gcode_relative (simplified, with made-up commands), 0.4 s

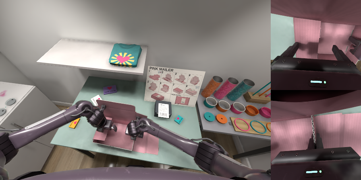R 382 10 17, 17 -3 -99, -18 -98 0, 3. L 391 193 103, 10 -6 -99, -17 -98 4, 110. Base. Camera 129 4 836, 62 1 -78, 2 -100 0

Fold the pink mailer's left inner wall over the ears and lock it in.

T1 G91 G1 X-0.2 Y-0.4 Z0.3 A0.0 B0.0 C0.0 S24.7
T2 G91 G1 X-0.4 Y-0.1 Z0.2
